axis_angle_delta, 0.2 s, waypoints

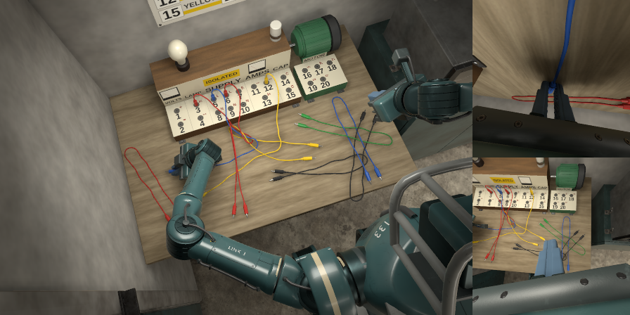R 400 -42 1260, 53 8 -84, 26 -96 7, 0. L 524 494 876, 17 61 -77, -96 27 0, 11. Base. Camera 80 329 2051, 34 -3 -94, -30 -95 -8

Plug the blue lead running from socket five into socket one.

right position: 0.1 0.1 0.0; gripper: 0.0
left position: 0.0 -0.3 1.3; rotation: -0.66 -0.60 0.45 0.6; gripper: 0.0
base: 0.0 0.0 0.0
